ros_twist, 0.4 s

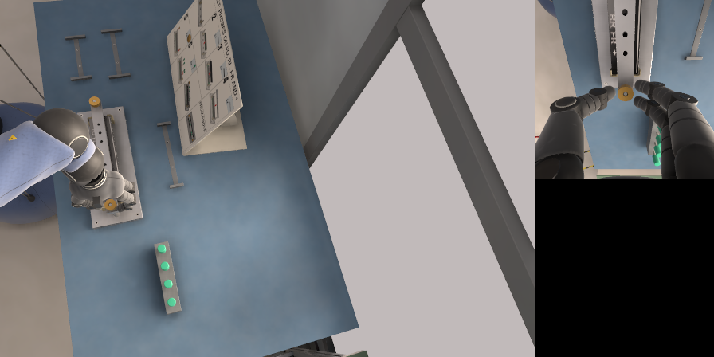R 625 -395 965, 0 0 -100, 97 25 0, 30, tips 0 -27 176, 15 25 178, -15 27 178. Base. Camera 876 -683 2002, 13 36 -93, 99 6 16

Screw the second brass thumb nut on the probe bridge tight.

twist: {linear: {x: 0.004, y: -0.004, z: -0.002}, angular: {x: 0.01, y: 0.00, z: 1.81}}
gripper: {position: 0.031}
thumb: {thumb_x: 0.000, thumb_y: 0.000, thumb_z: 0.000}
index: {index_x: 0.000, index_y: 0.000, index_z: 0.000}
middle: {middle_x: 0.000, middle_y: 0.000, middle_z: 0.000}
cmd_vel: {linear: {x: 0.000, y: 0.000}, angular: {z: 0.000}}
